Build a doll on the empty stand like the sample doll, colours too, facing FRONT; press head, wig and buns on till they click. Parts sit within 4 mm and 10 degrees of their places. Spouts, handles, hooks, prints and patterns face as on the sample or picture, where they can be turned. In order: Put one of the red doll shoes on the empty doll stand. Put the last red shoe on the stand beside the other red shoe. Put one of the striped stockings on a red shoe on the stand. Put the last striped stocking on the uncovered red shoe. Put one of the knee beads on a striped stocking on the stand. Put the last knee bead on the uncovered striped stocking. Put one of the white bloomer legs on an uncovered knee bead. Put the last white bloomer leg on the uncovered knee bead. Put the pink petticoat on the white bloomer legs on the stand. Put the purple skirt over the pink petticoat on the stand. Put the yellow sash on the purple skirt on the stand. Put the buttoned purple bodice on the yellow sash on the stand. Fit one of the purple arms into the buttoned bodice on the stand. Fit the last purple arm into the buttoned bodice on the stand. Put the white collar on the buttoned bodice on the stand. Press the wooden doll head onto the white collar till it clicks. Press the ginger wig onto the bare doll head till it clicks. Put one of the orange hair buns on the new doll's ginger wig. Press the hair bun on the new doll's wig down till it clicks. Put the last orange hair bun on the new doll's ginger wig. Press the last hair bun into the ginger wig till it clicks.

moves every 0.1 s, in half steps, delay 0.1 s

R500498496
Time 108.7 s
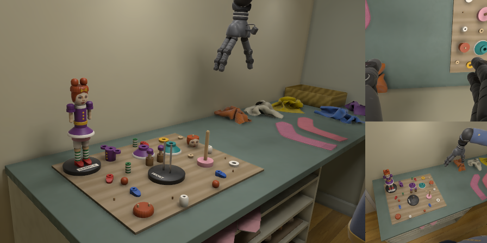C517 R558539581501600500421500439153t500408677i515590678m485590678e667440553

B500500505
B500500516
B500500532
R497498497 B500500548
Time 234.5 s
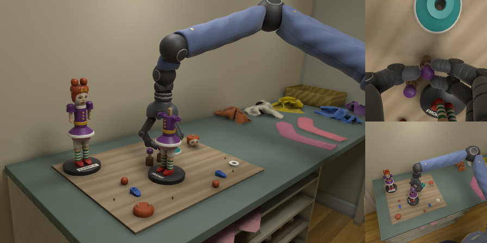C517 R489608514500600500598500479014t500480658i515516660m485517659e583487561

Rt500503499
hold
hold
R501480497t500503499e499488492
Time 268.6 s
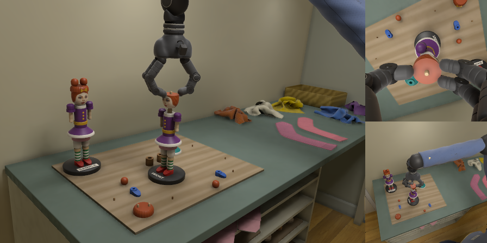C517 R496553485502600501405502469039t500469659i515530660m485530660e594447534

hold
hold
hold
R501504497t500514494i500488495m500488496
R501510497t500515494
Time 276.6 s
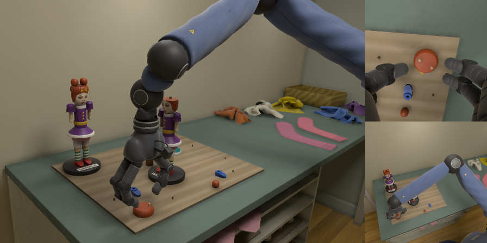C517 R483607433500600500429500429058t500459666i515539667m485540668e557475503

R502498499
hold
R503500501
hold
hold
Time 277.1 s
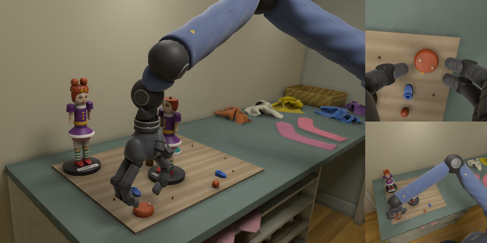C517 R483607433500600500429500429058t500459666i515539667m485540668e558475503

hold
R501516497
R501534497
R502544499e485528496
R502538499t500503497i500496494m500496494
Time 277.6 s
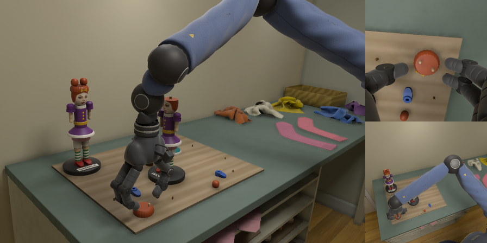C517 R484611433500600500429500429058t500459666i515539667m485540668e556477504

R504524498t500505494i500499498m500498498
R501510497t500504498i500498500m500498500
R502504499t500500499i500499497m500498497
R502502499t500501499i500499500m500500499
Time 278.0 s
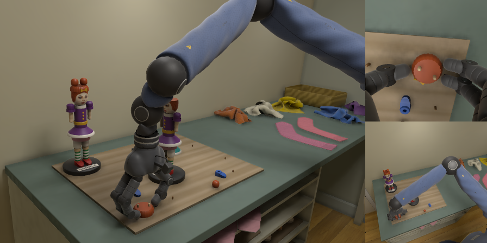C517 R484617433500600500429500429052t500463662i515537665m485537665e555480503

R502504499t500501501i500497498m500497498
Rt500500499i500499498m500500498
R501502497t500509497i500491497m500491497
Rt500500499i500501500m500500499
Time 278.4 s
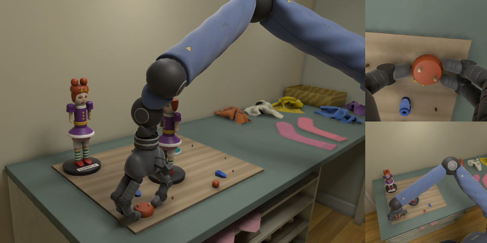C517 R484618433500600500429500429049t500463662i515535663m485535663e555481503

Rt500503499i500499500m500498500
Rt500505498i500497499m500497499
hold
Rt500506497i500495497m500495497
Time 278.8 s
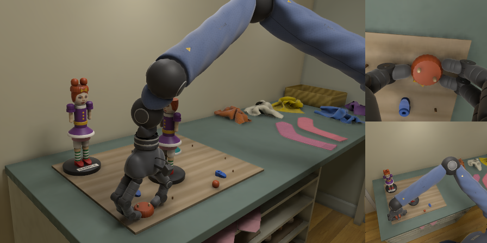C517 R484618433500600500429500429046t500465661i515533662m485533662e554481503

hold
hold
Rt500507496i500494497m500494497
R502488499m500494498
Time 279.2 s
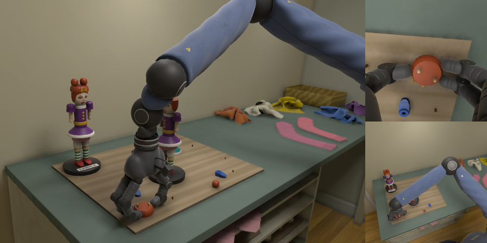C517 R484618433500600500429500429044t500466660i515532661m485532660e554481503

R502472499500498500500t500509496i500492498m500492498
R502446499500496500500
R501422497500494500500e521454493
R502404499500492500500e528442490
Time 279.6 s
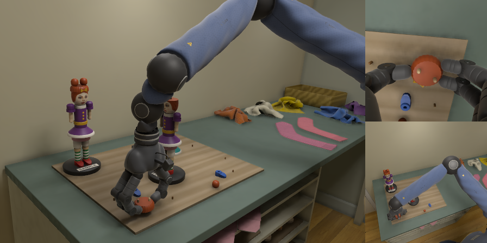C517 R484613433500600500430500428044t500466659i515532660m485532660e556478504

R503394501500490500500e533440490
R504398509500482500500e537442495
R506410519502470499500
R508422529502456499500
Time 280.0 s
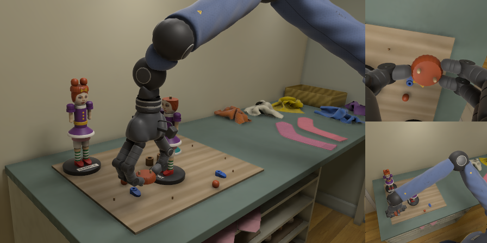C517 R484593434499600500436500423044t500466659i515532661m485532660e564465503

R511428539500442500500
R513430549500434500500e550440509
R517434554502432499500e554438503
R517436554502432499500e553442501
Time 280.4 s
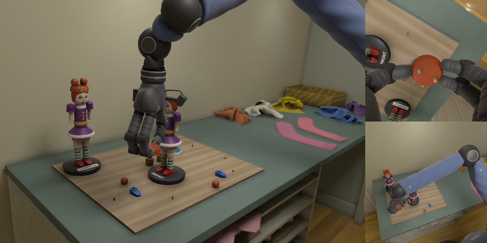C517 R486578442499600500470500404044t500466659i515532661m485532660e574452504

R516438556499430498500e554448503
R514440557500430500500
R514446553502432499500
R515450548502434499500
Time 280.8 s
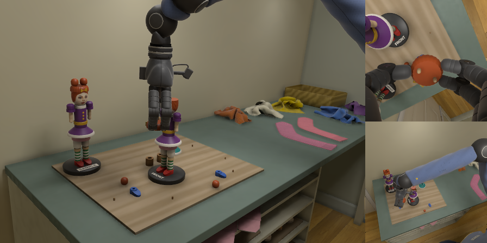C517 R489565454500600499520499402044t500466659i515532661m485532660e586440505

R514454546502432499500
R513456549502432499500
R514458551502434499500e531480515
R514458553502436499500e521494539
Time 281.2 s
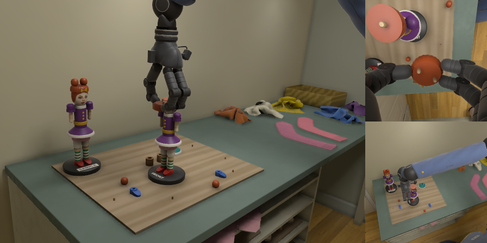C517 R491556465500600500564500423044t500466659i515532661m485532660e596431504

R515464554500436500500e517504549
R512474547502436499500e513506540
R509490531502436499500e504506524
R506498513502450499500e500502504
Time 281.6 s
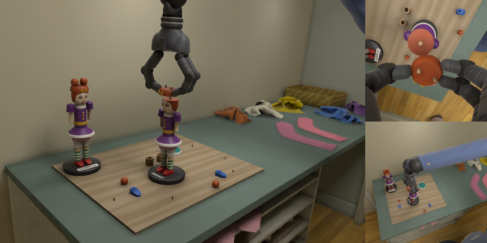C517 R494549476500600500592500460044t500466659i515532661m485532660e601430513

R503500501502474499500
hold
hold
Rt500508497i500492496
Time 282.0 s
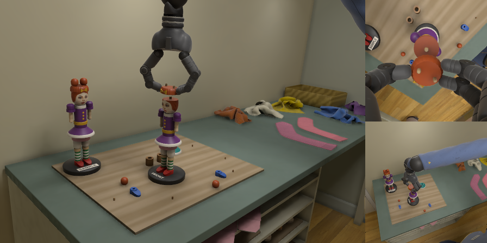C517 R495548478500600500598500482044t500466659i515532661m485532660e602430514

R501500508e491510510
R503504527503502497500e486518523
R505510537502502495500e483522527
R505516531502502495500
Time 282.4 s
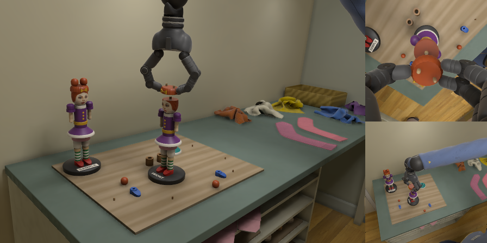C517 R495549481501600501598499482044t500466659i515532660m485532660e601432516

R503512516
R503504503
hold
hold
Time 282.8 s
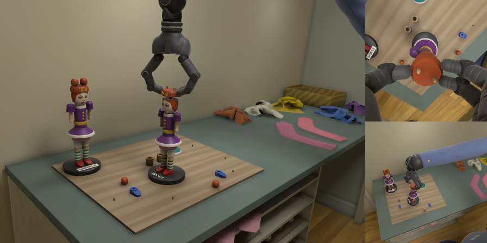C517 R496552486503600501598497481044t500466659i515532660m485532660e600433518

hold
hold
hold
R499498494
hold
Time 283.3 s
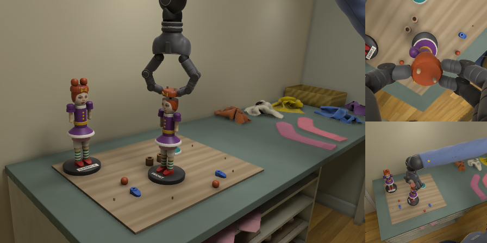C517 R496552486503600502598497481044t500466659i515532660m485532660e600433518

hold
hold
R500500500496498500500
R500502500494498501500
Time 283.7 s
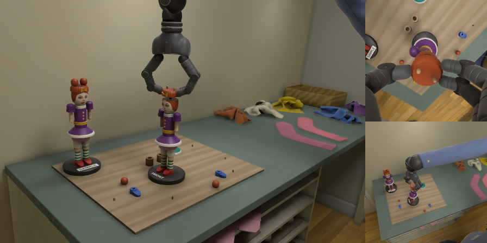C517 R495552485503600501598497481044t500466659i515532660m485532660e600433518

R503506501
R503508497
R500506496
Rt500508498m500492497
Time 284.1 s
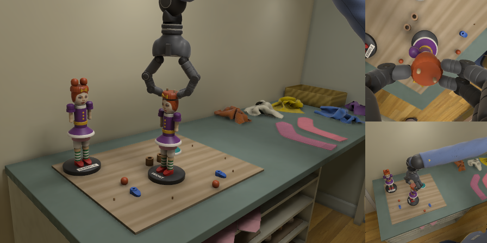C517 R496554486503600499598497482044t500466659i515532660m485532660e600435521

hold
hold
hold
R501504497501500502500t500511497i500491497m500491497
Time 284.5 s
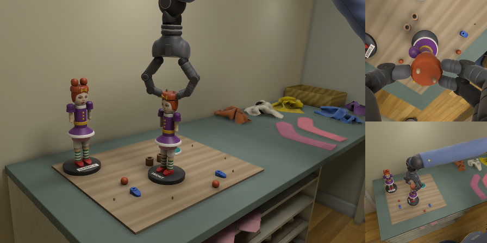C517 R495554486503600499598497482044t500465660i515532660m485532660e599435521

R501512497t500517493i500486494m500486494
R501516497502500504500t500521491i500482492m500482492
R501520497t500521491
R501526497501500502500t500521492
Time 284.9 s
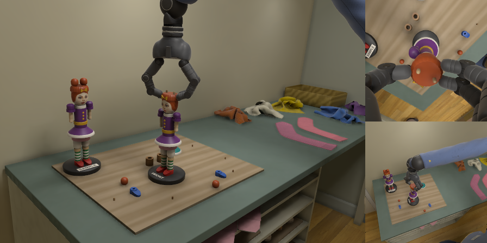C517 R495555486501600499598499482043t500466659i515532659m485532659e599435522

R499532498501500502500t500522490i500483494m500482494
hold
hold
hold
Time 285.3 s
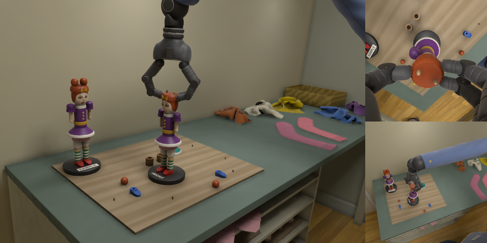C517 R495556486500600499598500481043t500467657i515532658m485532658e599436523

R504516498t500519494i500484496m500483496
R504506498
R503496497t500518494i500485496m500484496
R503488497t500517494m500485496
hold
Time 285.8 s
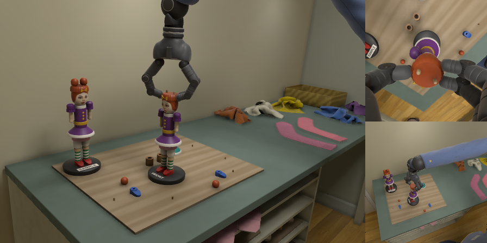C517 R495555486500600499598500482043t500467658i515532659m485532659e600436523

Ri500486495
R503494497
hold
hold
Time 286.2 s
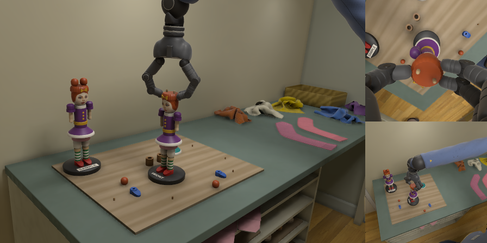C517 R495555486500600499598500482043t500466659i515531660m485532660e601435523

hold
R500500496t500517493
R500502496t500513495i500490497m500489497
Rt500504498i500496499m500496499
Rt500499500i500501500m500501500
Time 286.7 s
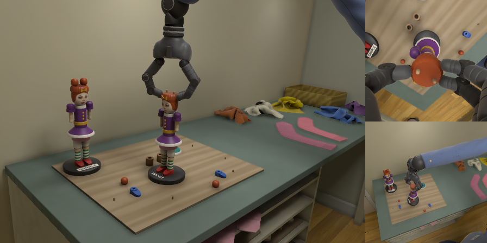C517 R495555486500600500598500482043t500466659i515531660m485532660e600436523

Rt500498500i500502500m500502500
Rt500497501i500503501m500503503
Rt500496502i500504503m500504505
Rt500494506i500506507m500506508
Rt500496505i500504505m500504505
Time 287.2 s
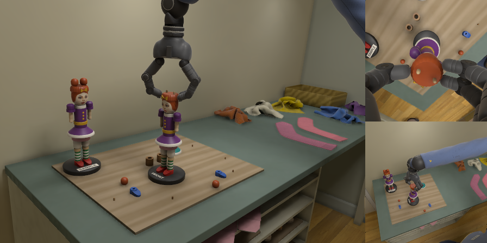C517 R495555486500600500598500482050t500463660i515535661m485536663e600436523

Rt500499503m500501501
hold
hold
hold
